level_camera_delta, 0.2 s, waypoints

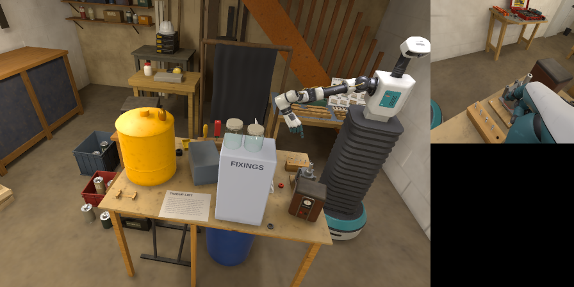R 552 773 1268, 32 94 14, 38 1 -92, 71, tips 15 -12 123, 16 105 124, 6 44 74, -10 40 66, -21 39 60. Base. Camera 1038, 3 57 82, 100 -5 0

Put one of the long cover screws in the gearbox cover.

R502490490499504512479t500516500i499487501m500500500r500500500l500500500 B500500500
